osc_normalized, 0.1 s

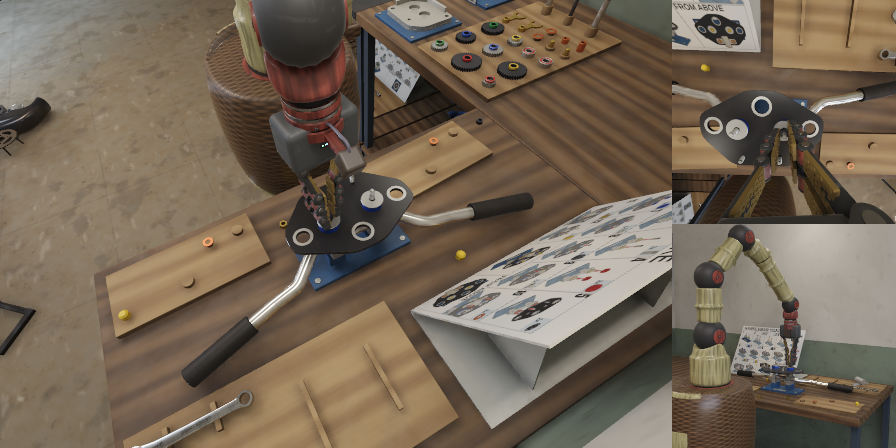R 495 -94 999, 0 0 -100, 12 -99 0, 12. Camera 807 -197 1422, -54 20 -82, 43 90 -7

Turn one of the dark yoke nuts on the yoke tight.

[-0.002, -0.001, -0.001, -0.002, 0.006, 0.004, 0.66]
